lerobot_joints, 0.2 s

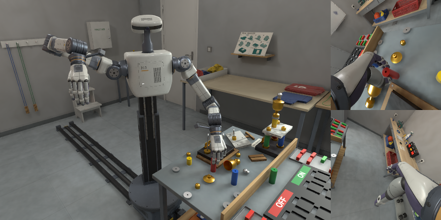R joints -8 119 22 112 100 -59 36, 502 -359 489, 0 0 -100, 100 0 0, 96, tips 15 -12 123, 21 106 124, 4 106 125, -13 107 122, -28 104 102. L joints 15 32 -24 99 28 -63 13, 555 234 72, 0 0 -100, -97 24 0, 25, tips 15 -25 125, 24 -65 126, 6 -65 125, -10 -40 66, -21 -39 59. Torso joints 808. Base. Camera 1416 -252 775, -89 23 -38, 26 96 -3
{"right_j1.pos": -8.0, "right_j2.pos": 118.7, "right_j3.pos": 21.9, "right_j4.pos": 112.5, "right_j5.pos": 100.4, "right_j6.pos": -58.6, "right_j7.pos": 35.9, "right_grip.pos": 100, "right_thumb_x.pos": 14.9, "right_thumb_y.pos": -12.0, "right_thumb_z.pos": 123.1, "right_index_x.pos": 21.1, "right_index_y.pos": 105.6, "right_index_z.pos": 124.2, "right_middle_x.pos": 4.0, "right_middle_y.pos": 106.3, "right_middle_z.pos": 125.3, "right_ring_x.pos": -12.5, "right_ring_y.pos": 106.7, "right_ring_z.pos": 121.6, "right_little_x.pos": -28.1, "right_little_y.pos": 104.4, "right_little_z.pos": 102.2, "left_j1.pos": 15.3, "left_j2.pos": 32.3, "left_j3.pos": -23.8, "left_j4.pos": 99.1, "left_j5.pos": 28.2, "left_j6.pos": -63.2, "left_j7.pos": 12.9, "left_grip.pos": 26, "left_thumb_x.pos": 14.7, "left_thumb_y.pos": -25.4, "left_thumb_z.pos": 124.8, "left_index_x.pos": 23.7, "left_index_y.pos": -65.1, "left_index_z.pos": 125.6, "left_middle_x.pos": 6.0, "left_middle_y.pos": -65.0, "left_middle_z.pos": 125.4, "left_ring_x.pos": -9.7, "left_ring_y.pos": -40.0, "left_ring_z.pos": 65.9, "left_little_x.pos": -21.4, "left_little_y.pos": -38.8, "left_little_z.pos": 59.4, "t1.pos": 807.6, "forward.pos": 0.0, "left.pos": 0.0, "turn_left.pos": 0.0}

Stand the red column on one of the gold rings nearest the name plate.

{"right_j1.pos": -7.9, "right_j2.pos": 118.7, "right_j3.pos": 21.9, "right_j4.pos": 112.5, "right_j5.pos": 100.3, "right_j6.pos": -58.6, "right_j7.pos": 35.9, "right_grip.pos": 100, "right_thumb_x.pos": 14.9, "right_thumb_y.pos": -12.0, "right_thumb_z.pos": 123.1, "right_index_x.pos": 21.1, "right_index_y.pos": 105.6, "right_index_z.pos": 124.2, "right_middle_x.pos": 3.9, "right_middle_y.pos": 106.3, "right_middle_z.pos": 125.3, "right_ring_x.pos": -12.6, "right_ring_y.pos": 106.7, "right_ring_z.pos": 121.6, "right_little_x.pos": -28.1, "right_little_y.pos": 104.3, "right_little_z.pos": 102.2, "left_j1.pos": 15.9, "left_j2.pos": 32.8, "left_j3.pos": -23.5, "left_j4.pos": 100.8, "left_j5.pos": 28.8, "left_j6.pos": -65.2, "left_j7.pos": 13.3, "left_grip.pos": 8, "left_thumb_x.pos": 15.7, "left_thumb_y.pos": -37.4, "left_thumb_z.pos": 121.8, "left_index_x.pos": 23.7, "left_index_y.pos": -63.1, "left_index_z.pos": 124.6, "left_middle_x.pos": 6.0, "left_middle_y.pos": -59.0, "left_middle_z.pos": 123.4, "left_ring_x.pos": -9.7, "left_ring_y.pos": -41.0, "left_ring_z.pos": 63.9, "left_little_x.pos": -21.4, "left_little_y.pos": -39.9, "left_little_z.pos": 57.4, "t1.pos": 807.7, "forward.pos": 0.1, "left.pos": 0.0, "turn_left.pos": 0.0}
